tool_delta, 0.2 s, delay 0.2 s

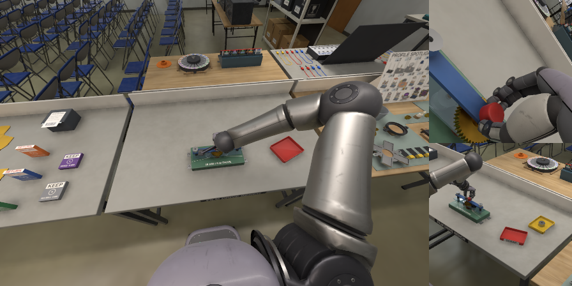R 11 553 363, 0 100 0, -13 0 99, 16, tips 13 23 104, 20 52 105, 6 53 105, -8 34 52. Base. Head -8 55. Camera 1451, 0 82 57, 100 0 0

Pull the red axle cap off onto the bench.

R500501489500500500484t502525491i497487495m499487494r500500497 B500500500 E500499
